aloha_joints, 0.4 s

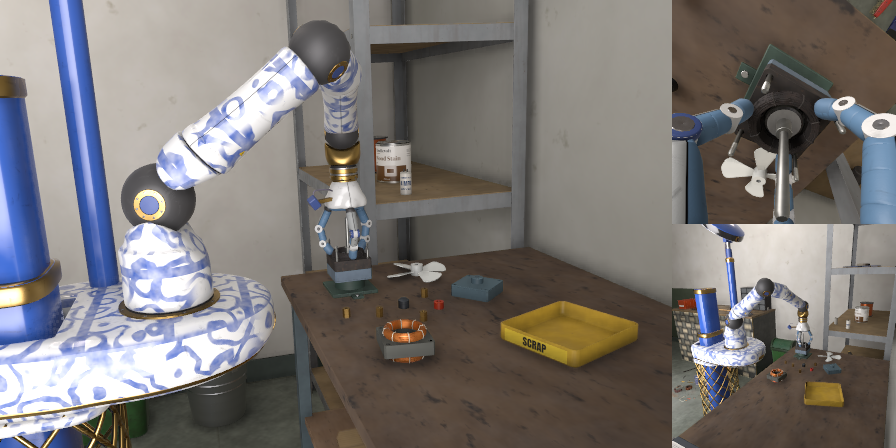R joints 12 49 66 108 -53 61 -14, 425 249 92, 0 -1 -100, 0 100 -1, 64, tips 0 -40 146, 34 20 146, -35 20 146. Torso joints 513. Base. Camera 118 -959 420, 22 95 -21, 97 -24 -5
[0.217, 0.851, 1.151, 1.881, -0.918, 1.066, -0.244, 0.45, 0.000, -0.040, 0.146, 0.034, 0.020, 0.146, -0.035, 0.020, 0.146, 0.513, 0.000, 0.000, 0.000]

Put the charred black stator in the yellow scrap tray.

[0.242, 0.809, 1.196, 1.859, -0.864, 1.114, -0.280, 0.34, 0.000, -0.017, 0.139, 0.007, 0.004, 0.136, -0.007, 0.003, 0.135, 0.513, 0.000, 0.000, 0.000]
